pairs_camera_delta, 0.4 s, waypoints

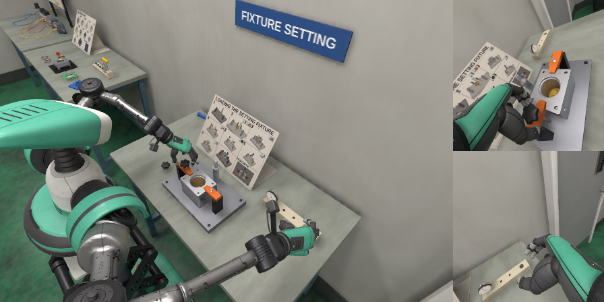R 201 211 762, 10 -5 99, 99 8 -10, 44, tips 15 17 124, 24 76 125, 7 77 125, -10 40 66, -21 39 59. L -182 51 1130, -1 73 68, -100 1 -3, 49, tips 15 -15 124, 24 -79 126, 7 -79 126, -10 -40 66, -22 -39 59. Base. Camera 963, 0 -73 -68

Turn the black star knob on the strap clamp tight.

R: position x=+0 y=+0 z=+1 grip=+1 thumb thumb_x=+0 thumb_y=+1 thumb_z=+0 index index_x=+0 index_y=+0 index_z=+1 middle middle_x=+0 middle_y=+0 middle_z=+0 ring ring_x=+0 ring_y=+0 ring_z=+0 little little_x=+0 little_y=+0 little_z=+0 | L: position x=+1 y=+0 z=+0 rotation rx=+0.3 ry=-29.2 rz=-28.2 grip=-10 thumb thumb_x=+0 thumb_y=-5 thumb_z=+0 index index_x=+0 index_y=+5 index_z=+0 middle middle_x=+0 middle_y=+6 middle_z=-1 ring ring_x=+0 ring_y=+0 ring_z=+0 little little_x=+0 little_y=+0 little_z=+0 | base forward=+0 left=+0 turn_left=+0.0
